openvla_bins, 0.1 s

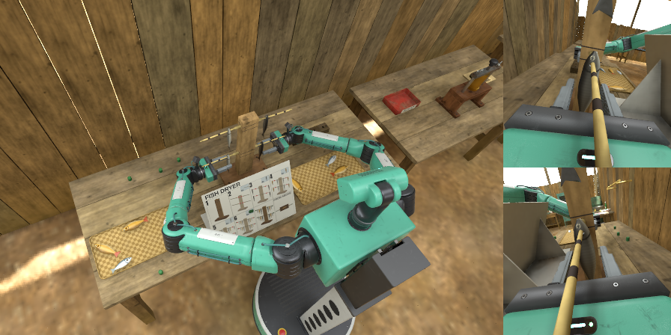R 52 -93 1650, -88 35 -31, -46 -76 45, 44. L -117 -26 1591, 88 -36 31, 47 76 -45, 44. Base. Camera 1481, 8 -54 -84

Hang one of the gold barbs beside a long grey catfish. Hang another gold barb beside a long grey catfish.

132 126 129 128 128 128 103 124 129 127 128 128 128 103 128 128 128
